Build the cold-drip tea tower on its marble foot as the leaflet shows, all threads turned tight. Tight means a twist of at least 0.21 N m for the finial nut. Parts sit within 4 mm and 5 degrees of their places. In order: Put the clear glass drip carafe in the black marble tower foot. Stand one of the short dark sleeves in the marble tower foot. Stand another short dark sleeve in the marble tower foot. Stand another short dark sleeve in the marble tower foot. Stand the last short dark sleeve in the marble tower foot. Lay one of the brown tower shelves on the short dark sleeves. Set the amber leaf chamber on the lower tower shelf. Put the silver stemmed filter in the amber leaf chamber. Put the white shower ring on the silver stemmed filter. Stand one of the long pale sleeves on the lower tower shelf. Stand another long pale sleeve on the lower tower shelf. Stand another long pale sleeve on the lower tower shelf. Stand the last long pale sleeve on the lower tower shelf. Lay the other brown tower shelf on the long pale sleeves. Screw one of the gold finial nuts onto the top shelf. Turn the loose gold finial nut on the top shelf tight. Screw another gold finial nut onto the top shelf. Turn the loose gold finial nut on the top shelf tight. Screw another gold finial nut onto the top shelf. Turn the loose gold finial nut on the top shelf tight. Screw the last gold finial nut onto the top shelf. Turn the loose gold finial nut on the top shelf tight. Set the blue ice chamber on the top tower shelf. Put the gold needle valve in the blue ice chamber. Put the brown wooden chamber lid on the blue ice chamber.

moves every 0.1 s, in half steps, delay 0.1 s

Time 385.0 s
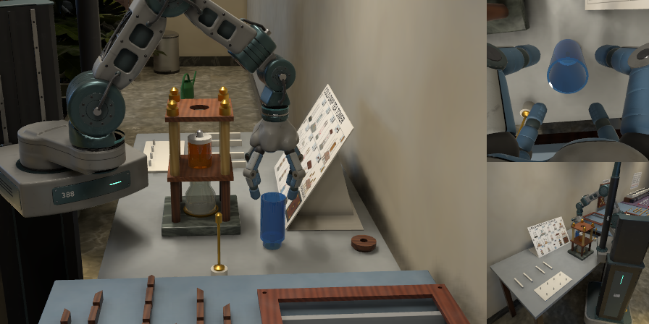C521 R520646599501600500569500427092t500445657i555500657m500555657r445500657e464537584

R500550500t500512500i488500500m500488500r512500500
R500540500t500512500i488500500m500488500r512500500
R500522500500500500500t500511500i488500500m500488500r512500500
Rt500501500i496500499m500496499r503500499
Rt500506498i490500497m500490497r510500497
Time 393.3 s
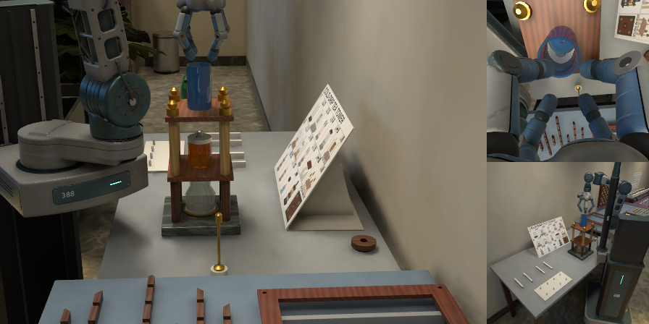C521 R480575625500600500569500427044t500468656i531500656m500531656r468500656e426526579

R533536405t500494502i508500503m500509503r493500503
R529548407t500490504
R523560413i509500503m500509503
R519568417
R512574421
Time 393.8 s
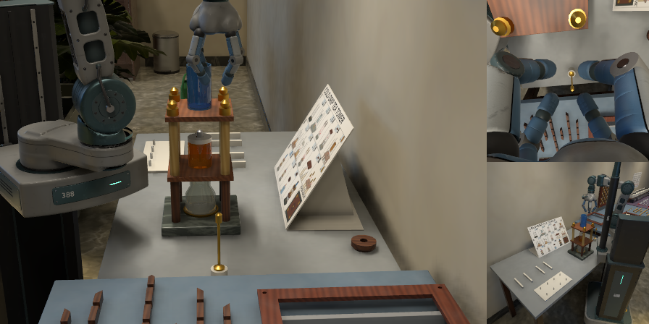C521 R489587598499600500569501427046t500467657i531500657m500532657r469500657e421526573

R510578425
R504582428
R504584431
R502584432
R500584433
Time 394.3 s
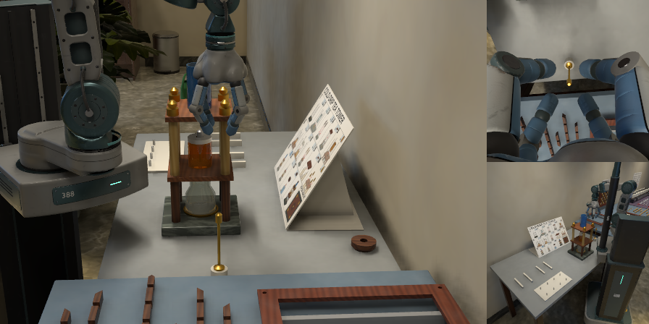C521 R491607580499600501569501427046t500467657i532500657m500532658r468500657e421525570

R499584434
R498584437
R497576444
R498566453
R498552469
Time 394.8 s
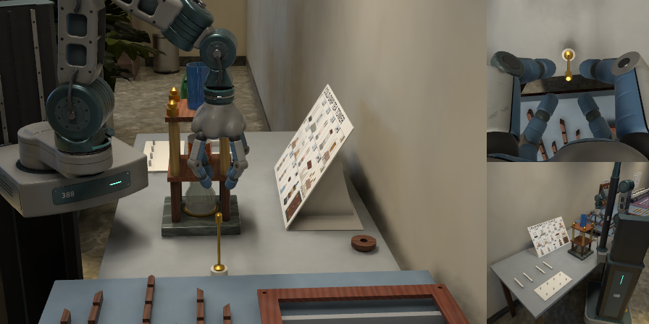C521 R490629563499600501568501427046t500467658i532500657m500532658r468500657e430525567

R501540481
R499522491
hold
hold
hold
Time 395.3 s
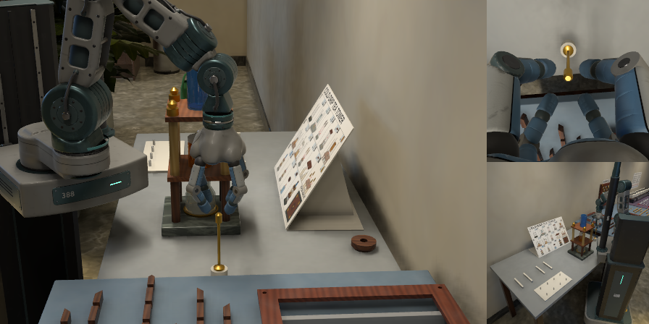C521 R490638559500600500569500427046t500467658i532500657m500532658r468500657e435526565

R502518499t500505500i495500500m500495500r504500500
R502536499t500512500i488500500m500488500r511500500
R500540500t500512500i488500500m500488500
R500530500t500512500i488500500m500488500r511500500
R498516501t500511500i488500500m500488500r511500501
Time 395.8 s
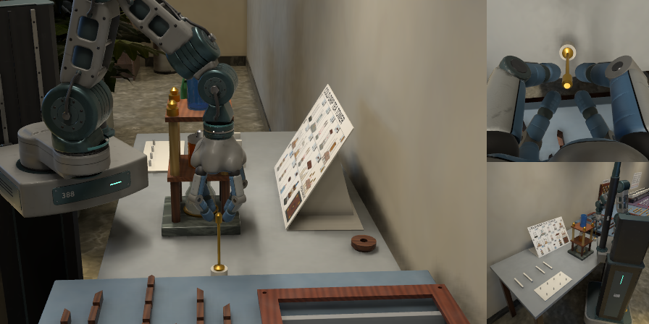C521 R491643558500600500569500427028t500477658i523500658m500524658r476500657e440528564

Rt500506500i495500500m500494500r510500501
R500500500t500505500i494500500m500494500r505500500
Rt500503499i496500498m500495498r503500498
Rt500508496i489500494m500488494r510500494
Rt500509495i487500493m500486492r513500493
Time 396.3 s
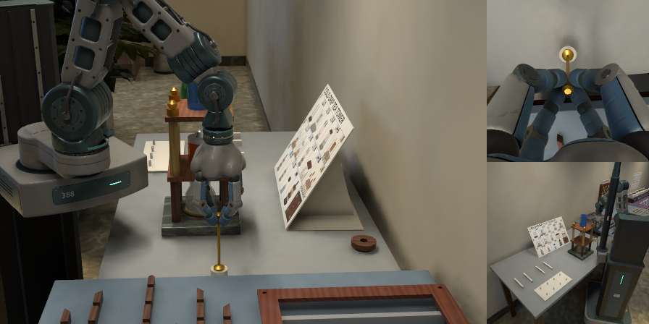C521 R490645559500600500569500427011t500486658i515500658m500515659r484500659e441528564

Rt500508496i489500494m500488493r511500494
Rt500508496i489500494m500487493r512500494
Rt500509495i487500493m500485492r513500493
Ri486500492m500484491r514500492
Rt500510495r515500492
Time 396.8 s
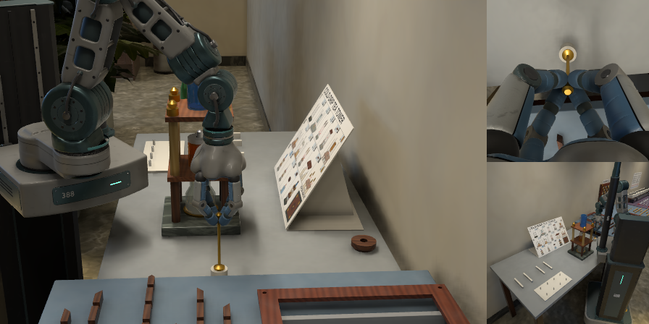C521 R490646558500600500569500427009t500487658i513500657m500514658r485500657e441528564

hold
Rt500510495i485500492m500483491
Rt500510494m500483490r515500491
R500496500t500511494i484500491r516500491
R500476500m500482490
R498450501
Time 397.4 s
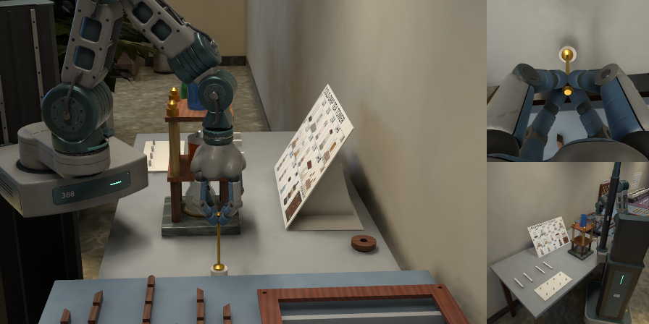C521 R490645558500600500569500427008t500487657i513500657m500514657r486500657e440528564

R496426505m500481489r517500490
R494410510t500512493i482500489m500480488r518500489
R487404521
R479404535
R477404544i483500490e436500505
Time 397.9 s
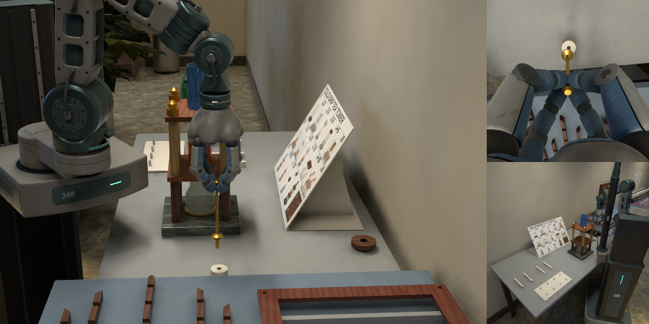C521 R489626561501600500569499427008t500487657i513500657m500514657r486500657e426525566

R479404547
R481406548
R485406550
R490406550
R492406551
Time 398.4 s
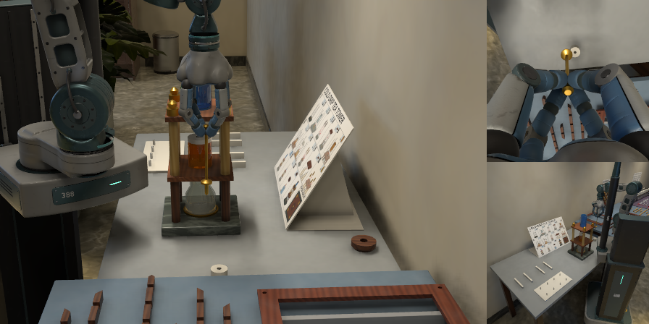C521 R484600573501600500569499427008t500487657i513500657m500514657r486500657e411526568

R494406554
R495408556
R497416555
R497424550500500500500
R487434549501500495500
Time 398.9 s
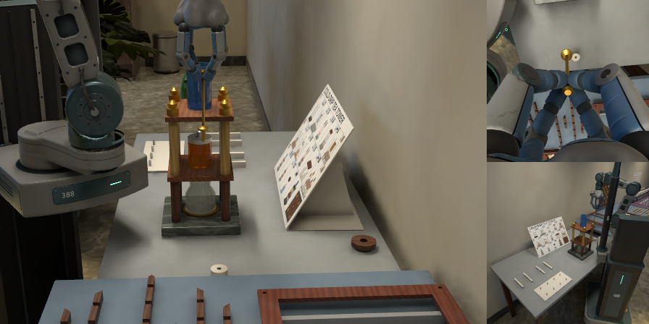C521 R482576587501600500569499427008t500487657i513500657m500514657r486500657e413527570

R473440546504500486500
R460438551507500475500
R454434559508500470500
R451436570508500470500
R452440577506500471500e494528510
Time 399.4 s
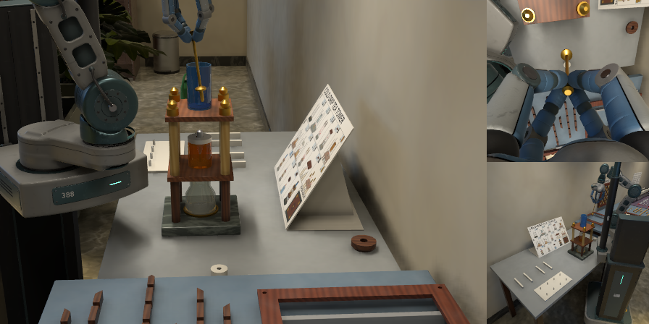C521 R474558600517598503568490427008t500487657i513500657m500514657r486500657e408531569

R454450584506500474500
R458460587506500478500
R466472585505500485500
R474482575503500494500
R488500555501498502500
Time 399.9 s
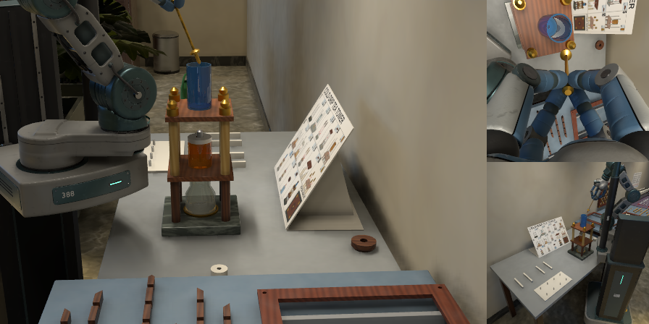C521 R463546622540592508564479426008t500487657i513500657m500514657r486500657e408537578

R504514539499498510500
R522532522497500518500
R533546513496500525500
R542560508495500531500
R546564508494500534500
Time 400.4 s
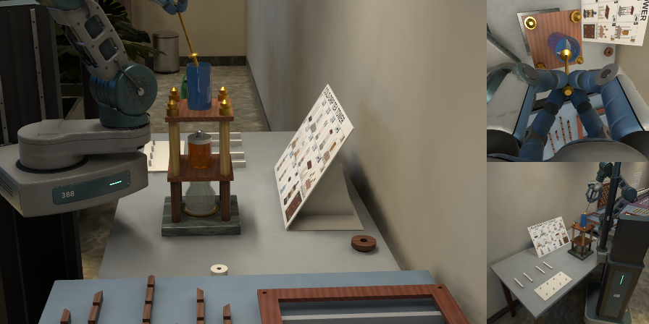C521 R465552631529596506566484427008t500487657i513500657m500514657r486500657e413533584

R542562508495500531500
R536554507496500525500
R528542505497500518500
R520530502498500513500
R510516501499498505500
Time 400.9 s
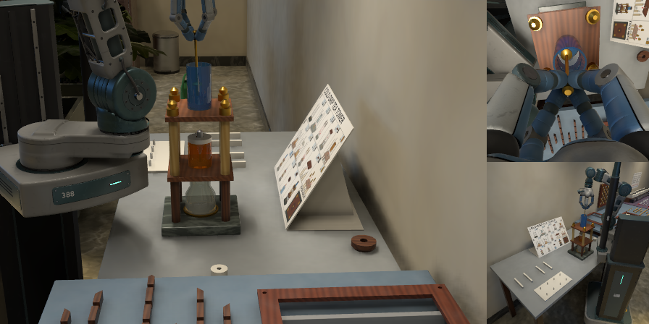C521 R475567633503600501568499427008t500487657i513500657m500514657r486500657e425527586

hold
hold
hold
R500500500
R503502501
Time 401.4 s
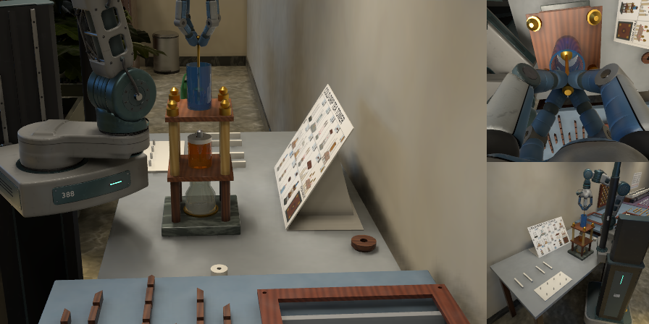C521 R476569633500600500569500427008t500487657i513500657m500514657r486500657e426527586

R505506501
R503508501
R500508500
R500508500
R500510500
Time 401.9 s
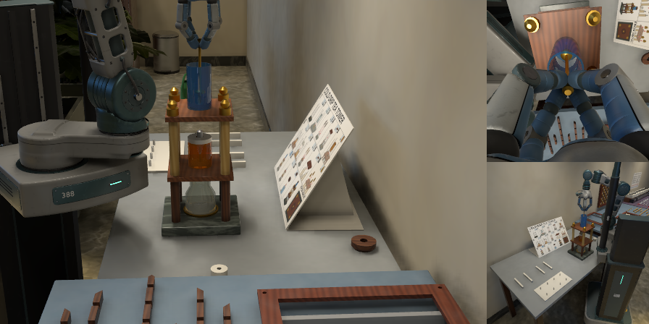C521 R477571634500600500569500427008t500487657i513500657m500514657r486500657e426527587

R500510500
R499510498t500511494m500479487
hold
hold
hold
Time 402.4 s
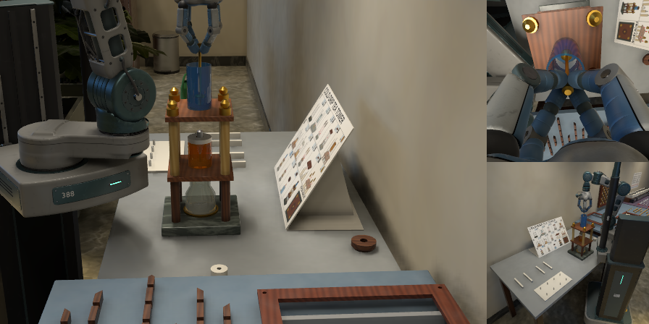C521 R477573634500600500569500427008t500487657i513500657m500514657r486500657e426527586

R496512500
R496524500
R496526500
R497520499
hold
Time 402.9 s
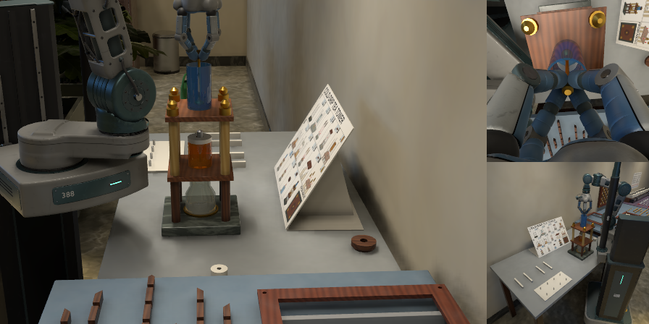C521 R476578634500600500569500427008t500487657i513500657m500514657r486500657e425527585

hold
R500502500
hold
Rt500509496i487500493m500484491r514500493
R500500500t500503499i495500498m500494497r505500498
Rt500499500i501500500m500501500r499500500
R500500500t500497500i503500500m500503500r497500500
Rt500495500i505500500m500505500r495500500
Rt500491500i509500500m500508500r491500500
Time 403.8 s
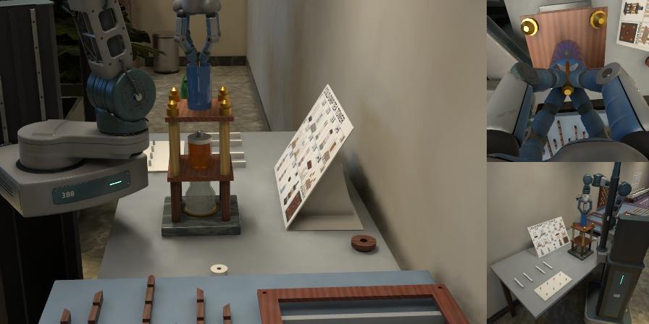C521 R476578634500600500569500428013t500484657i515500657m500516658r483500657e424527585

Rt500493500m500507500r494500500
Ri505500500m500504500
R500492500t500493500i508500500m500507500r493500500
R500470500t500482500i518500500m500518500r482500500
R502446499t500478500i522500500m500523500r478500500
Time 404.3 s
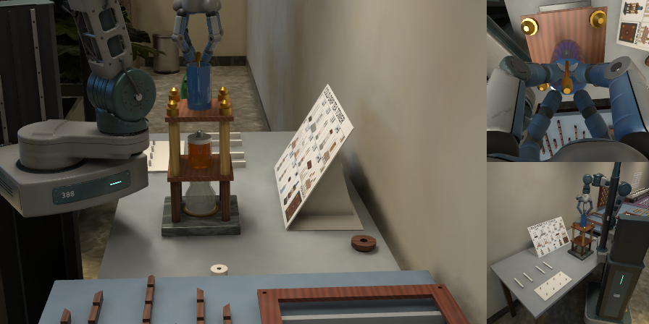C521 R476577634500600500569500428033t500474657i526500657m500526658r474500657e424527585

R505426497500502500500i518500500m500518500
R514422492498504501500
R528436481
R546458468500502500500
R570482453500504500500
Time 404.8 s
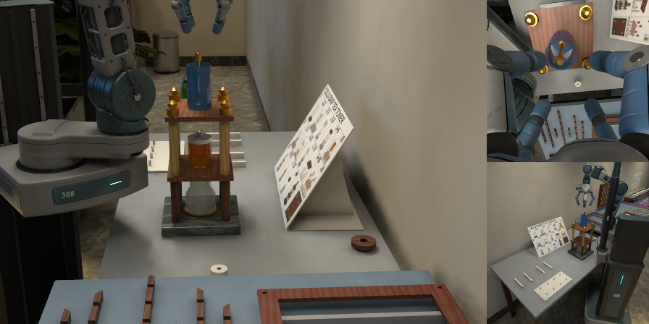C521 R480560631500600500568500426074t500454657i546500657m500546658r454500657e429526590

R584502442
R592518440498504501500
R592526440499504498500
R589534439499504498500
R589538439499504498500
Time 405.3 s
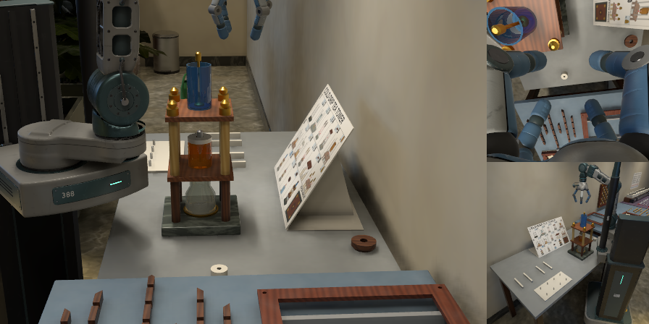C521 R503562616499600500565501424074t500454657i547500657m500546658r454500657e440525592

R589540442499504498500
R589544442
R587548443499504498500
R585550444
R584554446501504497500
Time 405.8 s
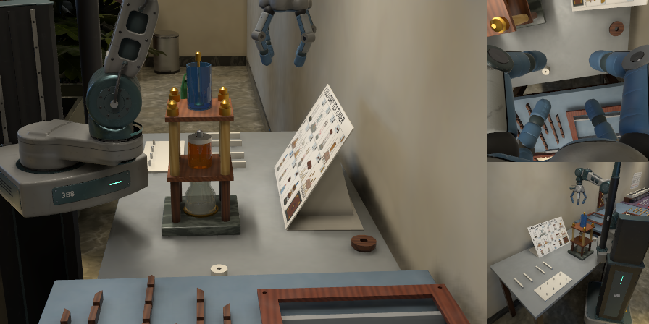C521 R526573601499600500562501422074t500454657i547500657m500546658r454500657e457529590

R583558447501504497500
R581560448499504498500
R579564449499504498500
R579570452498504497500
R574576457498504497500
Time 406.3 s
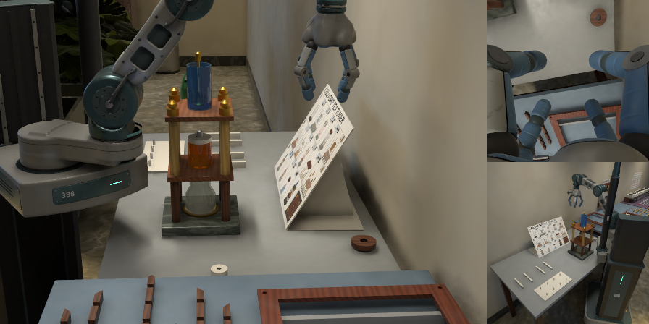C521 R547589588499600501560501420074t500454657i547500657m500546658r454500657e476539588

R570582462499504498500
R565588469
R559594475501504497500
R551598484501504497500
R541604495499504498500e532554511
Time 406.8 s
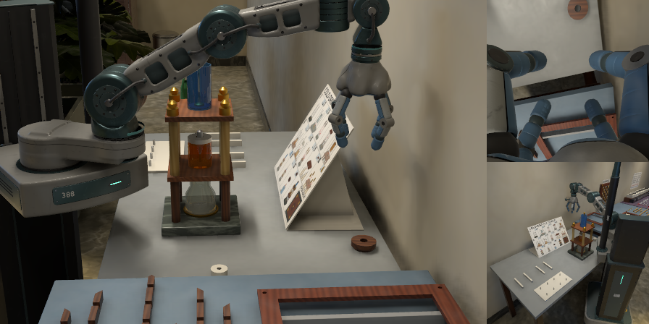C521 R564612580499600500557501418074t500454657i547500657m500546658r454500657e492557585

R531608505e521538513
R519608517499502498500e511522512
R509608527e505514513
R503606537e506512518
R501604546e509518523
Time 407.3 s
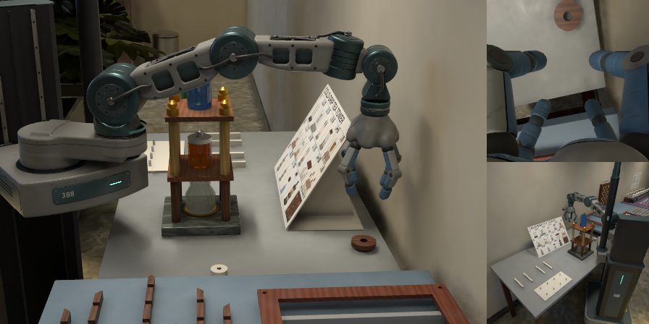C521 R570640583499600500555500417074t500454657i547500657m500546658r454500657e498568588

R500600548e511526526
R503594549
R507582544
R510568538
R512550525
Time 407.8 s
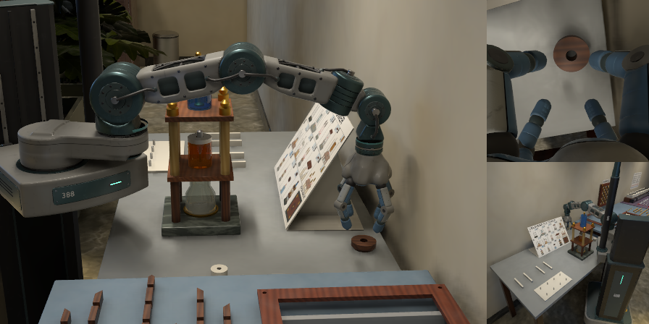C521 R571667596499600500555500417074t500454657i547500657m500546658r454500657e502581596

R512534516
R508516507
hold
hold
hold
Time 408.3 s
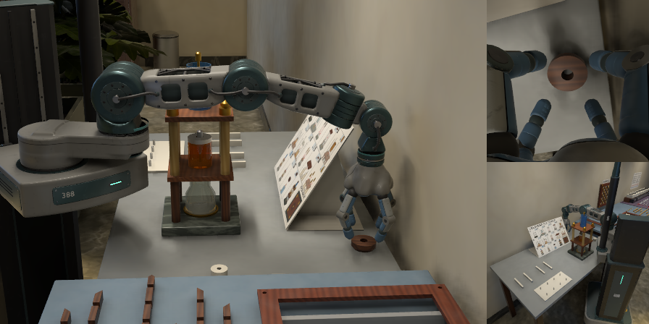C521 R573671598500600500555500417074t500454657i547500657m500546658r454500657e503587597

R500520500t500508500i492500500m500491500r508500500
R500538500t500512500i488500500m500488500r512500500
R500542500t500511500i488500500m500489500
R500532500t500503499i494500498m500494498r506500498
R500518500t500500501i497500500m500497500r501500500
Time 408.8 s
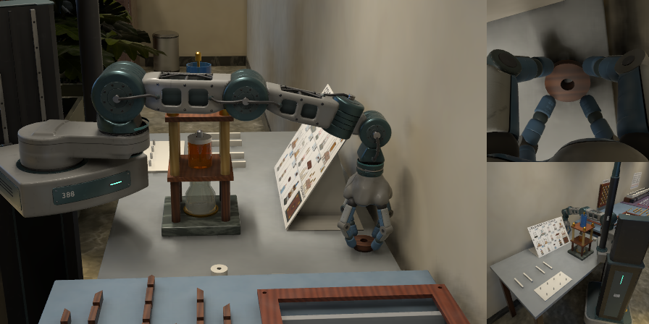C521 R573678598500600500555500417054t500464657i536500658m500536658r464500657e503593598

R500508500t500505499i493500498m500492498r507500498
Rt500511497i486500496m500485495r514500496
Rt500515495i480500493m500479492r521500493
hold
R500500500t500513495
hold
Rr519500493
R500496500
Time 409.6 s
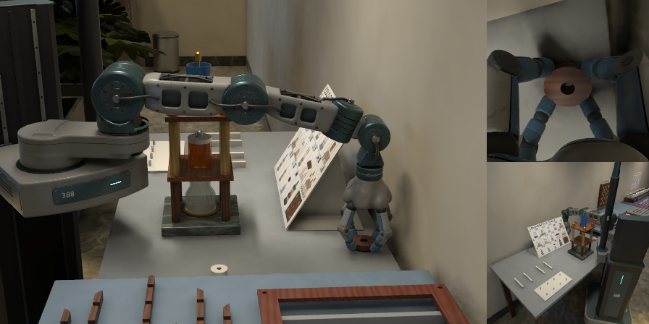C521 R573679598500600500555500417051t500465657i535500657m500535657r465500657e503595598

R500476500
R500450500
R499420498
R496402498
R493392500
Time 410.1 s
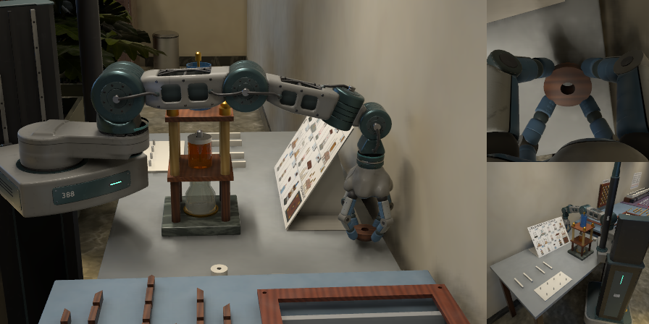C521 R573670598500600500555500417051t500465657i535500657m500535657r465500657e503586597

R490390499
R487390498501498502500
R486390499501494502500
R479392500500490500500
R474392503500488500500
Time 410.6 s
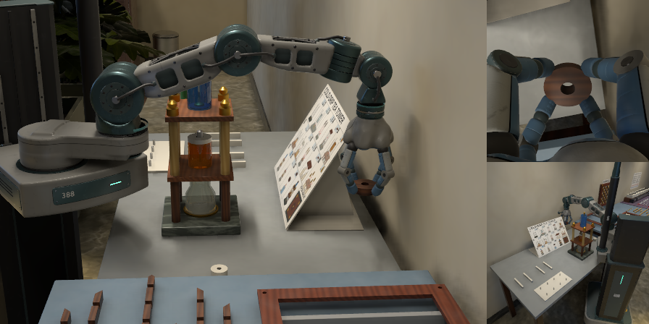C521 R571641598501600500557500418051t500465657i535500657m500535657r465500657e499567596

R471394505501486502500
R467396507499486503500
R461400513499486503500
R454402520501488502500
R448406526501488502500
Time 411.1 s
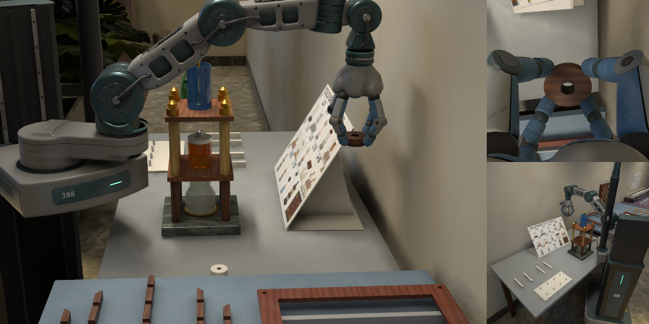C521 R563613600501600500567500425051t500465657i535500657m500535657r465500657e490552597

R443410533499486503500e455456506
R439418542499486503500e452458509
R436424544501488502500e448458514
R431430549501486502500e445462516
R427436554500486500500
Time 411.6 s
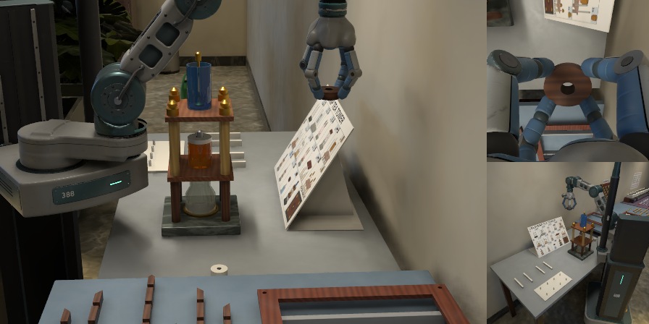C521 R547590609501600500575500434051t500465657i535500657m500535657r465500657e477539599

R423442554498486501500
R420446553499488503500
R416450551501488502500
R413454549501486502500
R406460545499486503500i481499493r519499493
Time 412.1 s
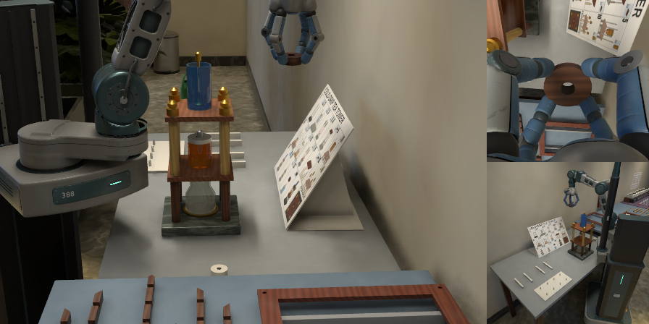C521 R527575623501600500582499443051t500465657i535500657m500535657r465500657e460530601

R404466542499486503500
R400472535501486502500
R395478526501486502500
R393484518501488502500i481499493r519499493
R397492514499490503500i481499493r519499493
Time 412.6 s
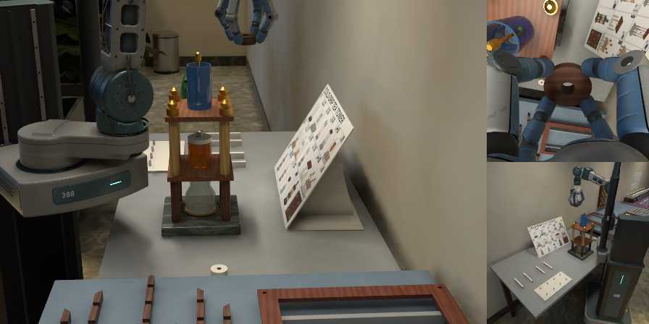C521 R500566633501600500589499454051t500465657i535500657m500535657r465500657e441525598

R406502506499494503500i481499493r519499493
R422512501i481499493r519499493
R445518497i481499493r519499493
R466520497i481499493r519499493
R486514499i481499493m499480493r519499493
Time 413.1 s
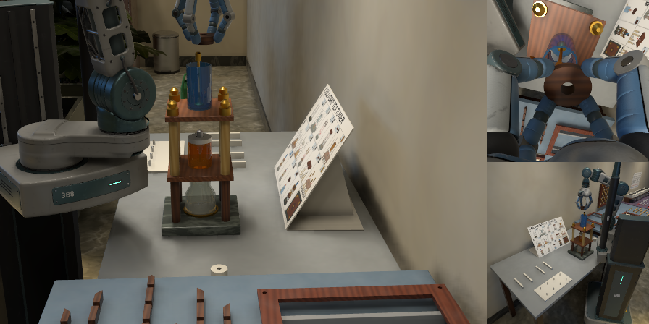C521 R478568634501600500591499459051t500465657i535500657m500535657r465500657e426526589

R496504500i481499493m499480493r519499493
Ri481499493m499480493r519499493
R500500500i481498493r519498493
Ri481498493r519498493
R500502500i481498493r519498493
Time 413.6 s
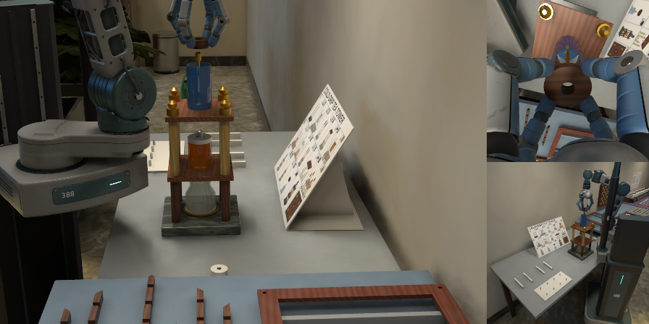C521 R476569634500600500591500459051t500465657i535500657m500535657r465500657e425527588

R500506500i481498493r519498493
R498508501i481498493r519498493
R498510501i481498493r519498493
R500510500i481498493r519498493
R500510500i481498493r519498493
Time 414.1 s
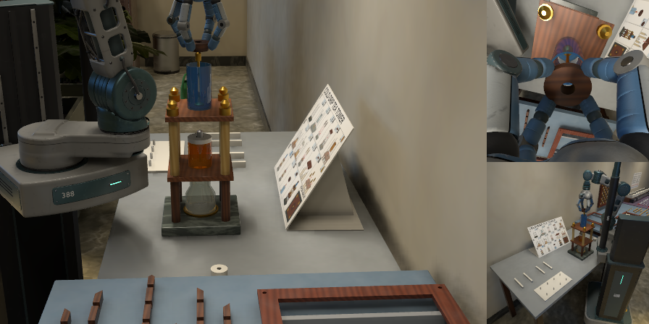C521 R476571634500600500591500459051t500465657i535500657m500535657r465500657e425527588

R500512500i481498493r519498493
R500512500i481498493r519498493
R500510500i481498493r519498493
R500510500i481498493m499480493r519498493
R500510500i481498493m499480493r519498493
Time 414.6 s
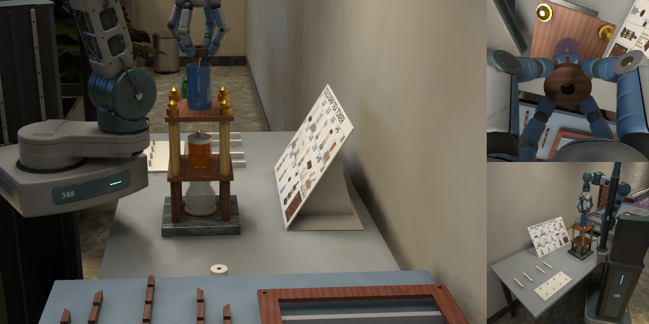C521 R476575634500600500591500459051t500465657i535500657m500535657r465500657e424527587

R499510498i481498493m499480493r519498493
R499510498i481498493m499480492r519498493
R500510500i481498493m499480492r519498493
R500512500i481498493m499480492r519498493
R500512500i481498493m499480492r519498493
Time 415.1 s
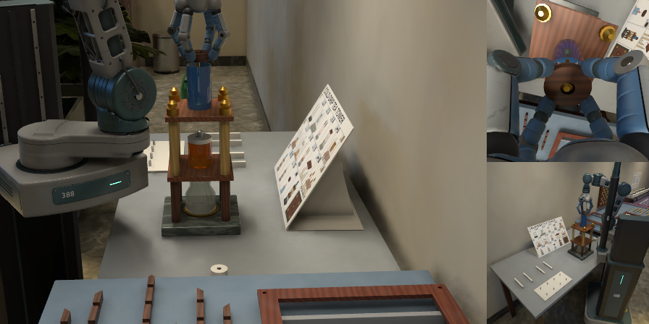C521 R476577634500600500591500459051t500465657i535500657m500535658r465500657e424527586

R500510500i481498493m499480492r519498493
R500510500i481498493m499480492r519498493
R500510500i481498493m499480492r519498493
R499510498i481498493m499480492r519498493
R499510498i481498493m499480492r519498493
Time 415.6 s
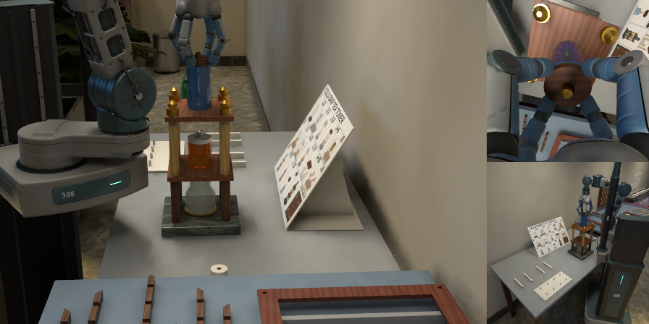C521 R476581634500600500591500459051t500465657i535500657m500535657r465500657e424527586

R500510500i481498493m499480492r519498493
R500506500i481498493m499480492r519498493
R500500500i481498493m499480493r519498493
Ri481498493m499480493r519498493
Ri481498493m499480493r519498493
Ri481498493m499480492r519498493
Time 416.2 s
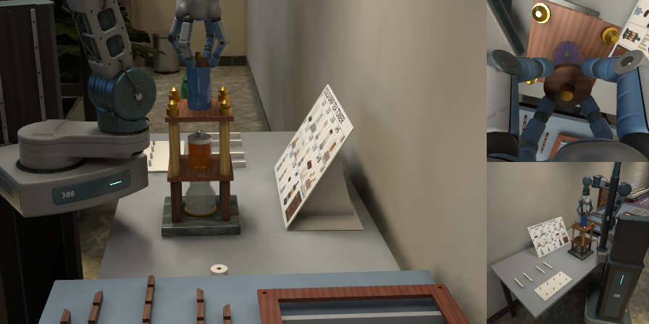C521 R476581634500600500591500459051t500465657i535500657m500535657r465500657e423528586

Ri481497493m499480492r519497493
Ri481497493m499480492r519497493
Rt500510496i485498494m499484494r516498494
R500500500t500504499i494499498m500494498r506499498
R500498500t500499500i501500500m500501500r499500500
Rt500497500i503500500m500503500r497500500
Rt500495500i505500500m500505500r495500500
Rt500487500i513500500m500514500r487500500
Rt500489500i511500500m500512500r489500500
Rt500493500m500508500
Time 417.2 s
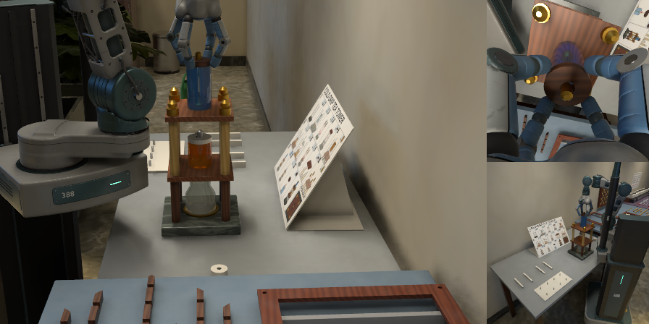C521 R476581634500600500591500459070t500455657i544500657m500544658r456500657e423528586

R500496500i503500500
R500480500
R500460500
R498446501
R500442500
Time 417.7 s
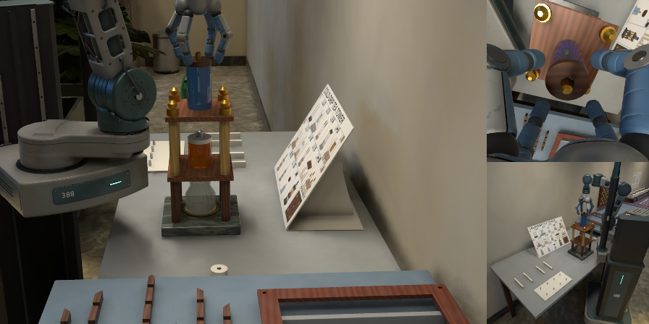C521 R476577634500600500591500459079t500451657i548500657m500549658r451500657e424527586

R500450500
R500462500
R500480500
hold
hold
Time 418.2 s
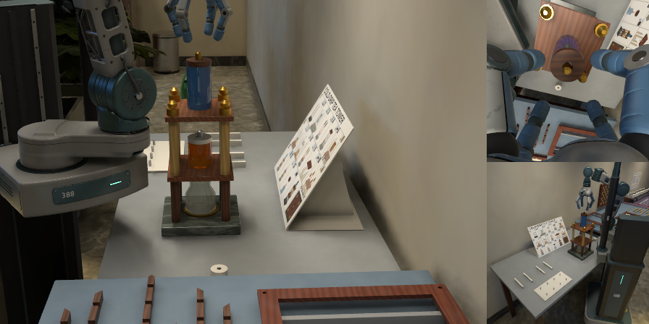C521 R476565634500600500591500459079t500451657i548500657m500549658r451500657e426527589

hold
hold
hold
R499500498
hold
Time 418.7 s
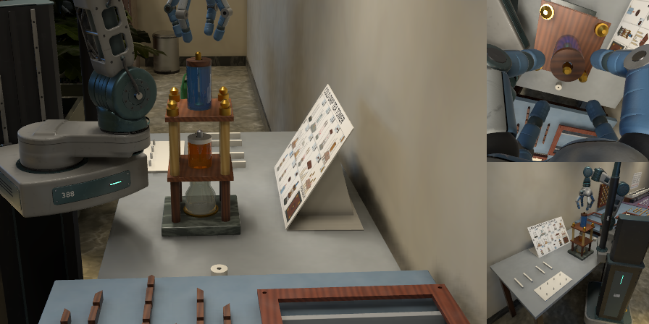C521 R476565634500600500591500459079t500451657i548500657m500549658r451500657e426527589

hold
hold
